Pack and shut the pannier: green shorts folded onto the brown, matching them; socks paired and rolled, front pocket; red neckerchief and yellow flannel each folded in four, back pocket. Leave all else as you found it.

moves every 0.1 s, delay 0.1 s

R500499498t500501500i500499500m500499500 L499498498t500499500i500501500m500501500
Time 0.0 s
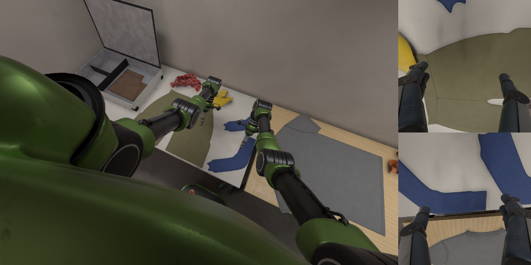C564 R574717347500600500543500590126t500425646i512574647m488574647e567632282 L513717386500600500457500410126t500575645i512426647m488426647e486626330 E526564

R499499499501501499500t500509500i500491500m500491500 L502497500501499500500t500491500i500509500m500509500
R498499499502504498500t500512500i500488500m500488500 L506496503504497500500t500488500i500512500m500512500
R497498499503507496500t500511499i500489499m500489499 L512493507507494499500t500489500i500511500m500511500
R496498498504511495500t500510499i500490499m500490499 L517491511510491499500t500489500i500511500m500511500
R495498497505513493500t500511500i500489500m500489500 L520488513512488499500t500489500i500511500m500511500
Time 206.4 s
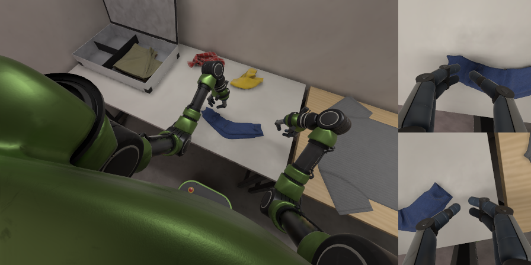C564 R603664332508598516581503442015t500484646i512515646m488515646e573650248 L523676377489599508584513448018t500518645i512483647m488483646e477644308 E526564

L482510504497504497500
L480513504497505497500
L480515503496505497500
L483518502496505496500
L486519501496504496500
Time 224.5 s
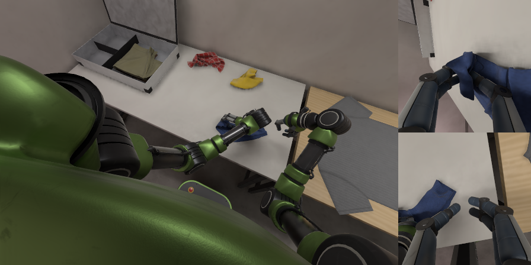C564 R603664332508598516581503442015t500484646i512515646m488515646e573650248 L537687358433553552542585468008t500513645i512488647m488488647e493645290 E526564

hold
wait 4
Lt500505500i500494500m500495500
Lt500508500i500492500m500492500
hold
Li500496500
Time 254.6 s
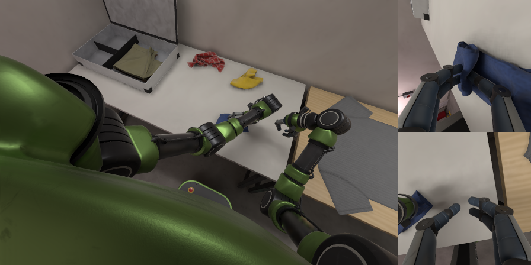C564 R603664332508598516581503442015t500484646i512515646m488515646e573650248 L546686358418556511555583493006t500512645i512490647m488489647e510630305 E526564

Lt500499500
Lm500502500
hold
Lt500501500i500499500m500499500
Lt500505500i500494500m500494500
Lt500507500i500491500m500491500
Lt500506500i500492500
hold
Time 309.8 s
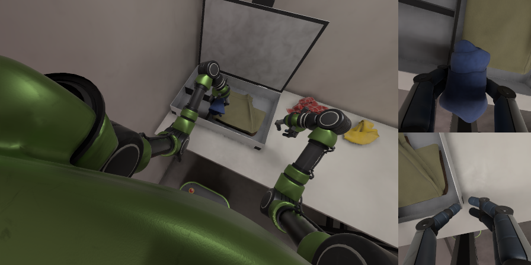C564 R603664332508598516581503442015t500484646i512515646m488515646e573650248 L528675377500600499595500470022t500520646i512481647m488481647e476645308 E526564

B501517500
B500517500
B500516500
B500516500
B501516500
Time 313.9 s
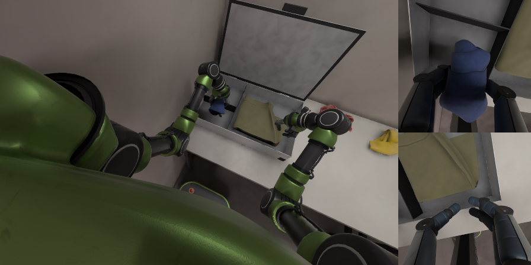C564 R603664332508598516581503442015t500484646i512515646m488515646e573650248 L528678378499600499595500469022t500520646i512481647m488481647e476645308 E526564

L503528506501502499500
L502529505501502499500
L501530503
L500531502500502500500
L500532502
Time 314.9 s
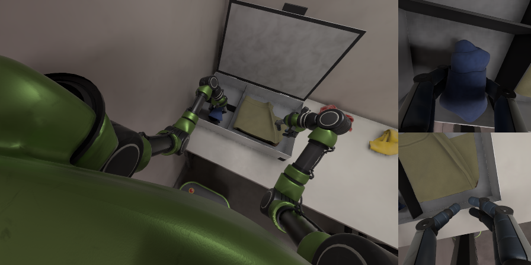C564 R603664332508598516581503442015t500484646i512515646m488515646e573650247 L529702381500600500594500466022t500520646i512481647m488481647e476644309 E526564

L484518507
L485513506
L488509505
L493504503
L496501501
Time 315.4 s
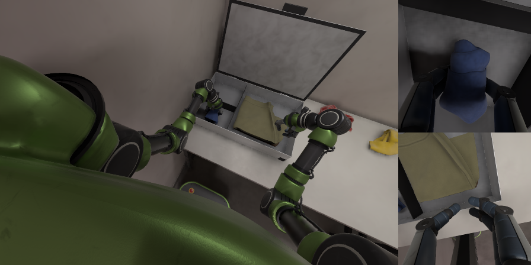C564 R603664332508598516581503442015t500484646i512515646m488515646e573650247 L523710384500600500594500465022t500520646i512481647m488481647e474644310 E526564

hold
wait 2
Lt500501500i500498501m500498500
Lt500513501i500487502m500486501
Lt500526500i500474500m500474500
Lt500527499i500473499m500473499
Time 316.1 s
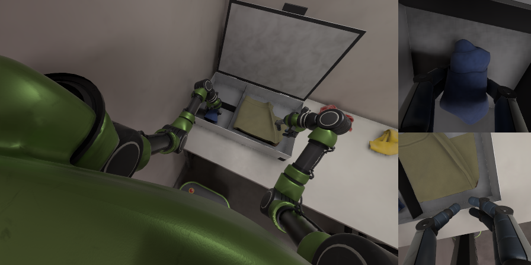C564 R603664332508598516581503442015t500484646i512515646m488515646e573650247 L522710384500600500594500466029t500524646i512477648m488477647e474644310 E526564

hold
hold
hold
hold
Lt500501500i500499500
hold
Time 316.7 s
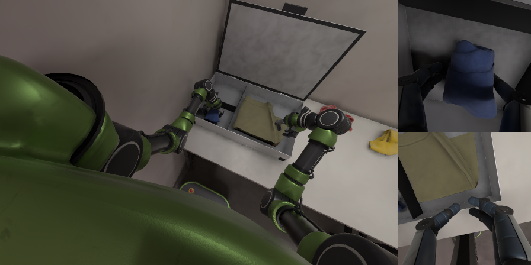C564 R603664332508598516581503442015t500484646i512515646m488515646e573650247 L522710384500600500594500466083t500551645i512450647m488451646e474644310 E526564

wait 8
L499496499
L499491499
L500485499
L500480499
L500476499
L500474499
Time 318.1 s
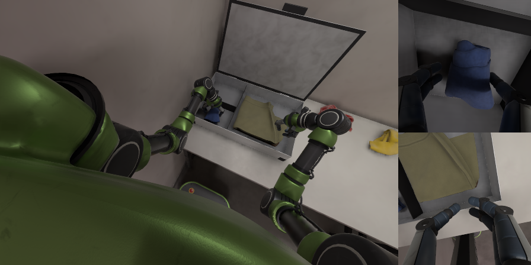C564 R603664332508598516581503442015t500484646i512515646m488515646e573650247 L522705384500600500594500466083t500551645i512450647m488451646e474644310 E526564

L501473499499500499500
L502473499
L503474499
L503477499
L503481499
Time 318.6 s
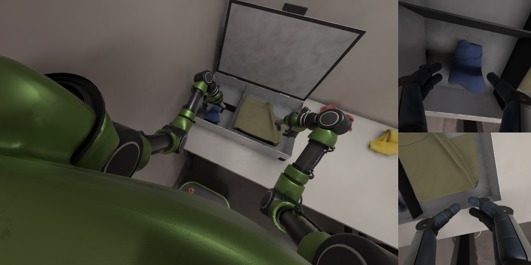C564 R603664332508598516581503442015t500484646i512515646m488515646e573650247 L523694384501600500594499466083t500551645i512450647m488451646e474644310 E526564

L502486499
hold
L500496499
hold
hold
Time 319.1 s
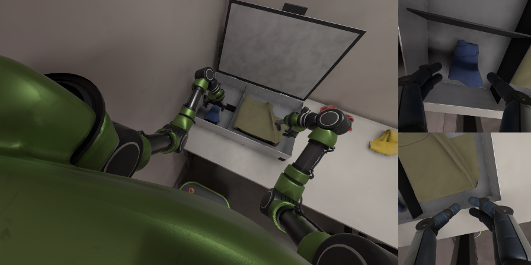C564 R603664332508598516581503442015t500484646i512515646m488515646e573650247 L524691384501600500594499466083t500551645i512450647m488451646e474644311 E526564

hold
R498499500501499499500t500492499i500508500m500509500 L500492499502501500500t500491500i500508500m500509500
R497498500503497498500t500489499i500511500m500511500 L500484498504501499500t500488500i500512500m500512500
R494498501505495496500 L500474496507502498500t500488500i500512500m500512500
R492497502507494495500t500495500 L499467494509502496500t500488500i500512500m500512500
R489497504508493495500 L499462492511503495500t500488500i500512500m500512500
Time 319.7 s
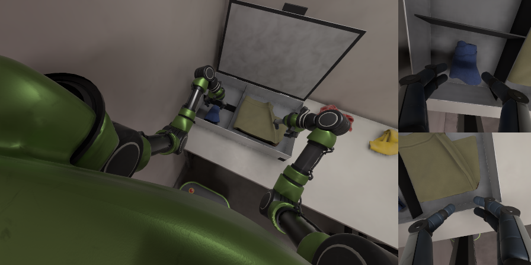C564 R602663332510597521584503446035t500473645i512525646m488525646e571651246 L524684384503600506593500464056t500537646i512464647m488464647e473645308 E526564

R488497506508493494500 L500460489513503494500t500497500i500502500m500502500
R487497508508493494500 L500460483515504494500t500488497i500510498m500509498
R486497508507494494500 L501462478516504494500t500498500i500502500m500502500
R485497509507495495500 L501466473516503494500t500489497i500509498m500509498
R486497508506495496500 L501471472514503494500t500501501i500501501m500501501
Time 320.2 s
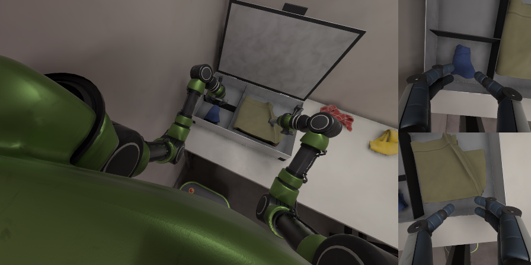C564 R597662336515594531588501453036t500473645i512526646m488526646e569652243 L525669379511597524591500460037t500527645i512473646m488473646e471649301 E526564

R488498507504496497500 L501478475511502495500t500494499i500505499m500504499
R490498505503497498500 L500484480508502496500t500504502i500499501m500499501
L500491487m500499501
R497499502 Lt500504501
R499499500501500499500
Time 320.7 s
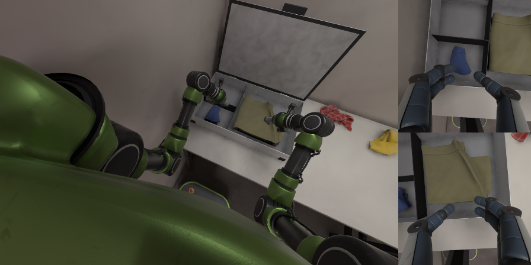C564 R593662338517592536590500457036t500473645i512526646m488526646e567652242 L525662371517592536590500457034t500526645i512475646m488474646e467652290 E526564

L500499499i500499500
hold
hold
hold
E498499
E481491
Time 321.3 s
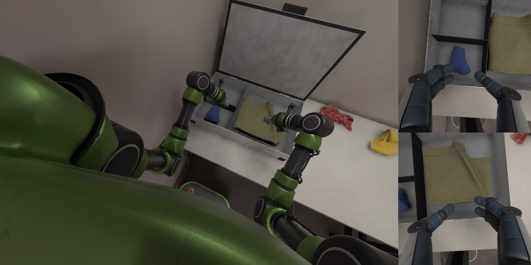C564 R593662339518591537590500457036t500473645i512526646m488526646e567652242 L525662371517592536590500457036t500527645i512474647m488474647e467652290 E526564

L500499499501500500500 E452477
E422463
E407456
E415459
E443472
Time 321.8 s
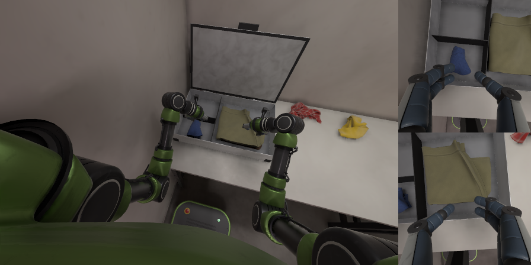C557 R564664356508591540598500481036t500473645i512526646m488526646e563654256 L491663370507591540598501481036t500527645i512474647m488474647e455654277 E511558

hold
hold
hold
hold
hold
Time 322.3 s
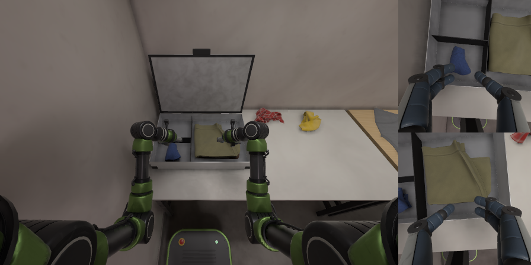C552 R539665365500591541600500501036t500473645i512526646m488526646e557656266 L464665364499591541600501501036t500527645i512474647m488474647e447656265 E500552

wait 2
B502497500
B504491500
B508483500
B511476500
B514470500
B517464500
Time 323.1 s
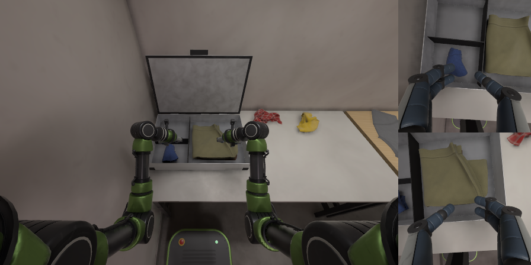C552 R540665365500591541600499501036t500473645i512526646m488526646e559656267 L465665364499591541600500501036t500527645i512474647m488474647e448656266 E500552

B520458500
B522452500
B524447500
B526443500
B528440500
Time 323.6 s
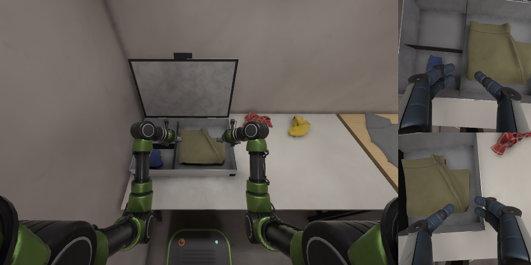C552 R539665365500591541600500501036t500473645i512526646m488526646e558656266 L464665364499591541600500501036t500527645i512474647m488474647e448656266 E500552

B529437500
B531434500
B532432500
B532432500
B531432499
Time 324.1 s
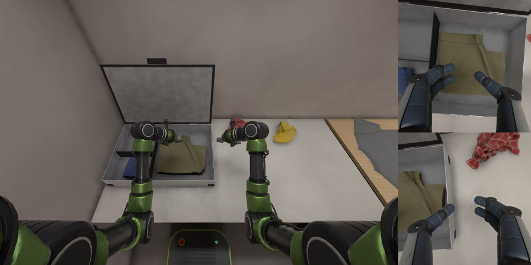C552 R539665365500591541600500501036t500473645i512526646m488526646e561656268 L464665364499591541600501501036t500527645i512474647m488474647e451656267 E500552

R500499499 B531432499
L499499498 B531433500
B530436500
B528439500
B527442500
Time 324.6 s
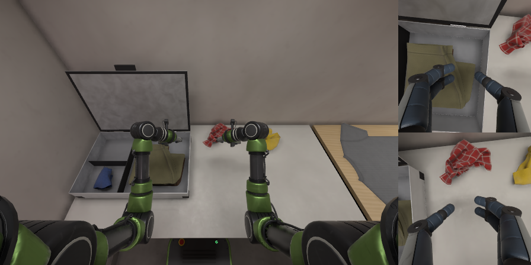C552 R539665365500591541600500501036t500473645i512526646m488526646e557656266 L464665364499591541600501501036t500527645i512474647m488474647e446656265 E500552

B525446500
B523451500
B520456500
B518462500
B515468500
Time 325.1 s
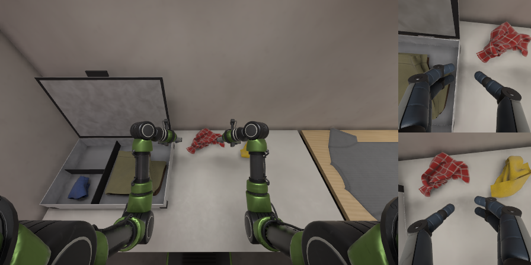C552 R538665364500591541600500501036t500473645i512526646m488526646e558656267 L463665363499591541600501501036t500527645i512474647m488474647e448656266 E500552

B512475500
B509481500
B505488500
hold
hold
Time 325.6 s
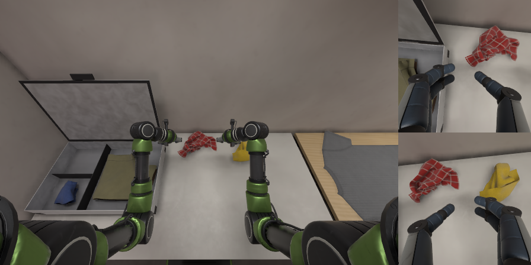C552 R538666364499591541600500501036t500473645i512526646m488526646e556656265 L463665363499591541600501501036t500527645i512474647m488474647e446656264 E500552

hold
hold
hold
hold
hold
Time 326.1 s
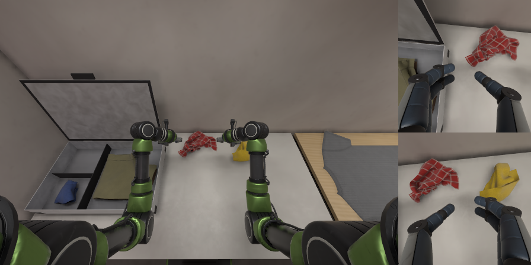C552 R539665365500591541600500501036t500473645i512526646m488526646e557656266 L464665364499591541600501501036t500527645i512474647m488474647e447656265 E500552

hold
hold
hold
hold
hold
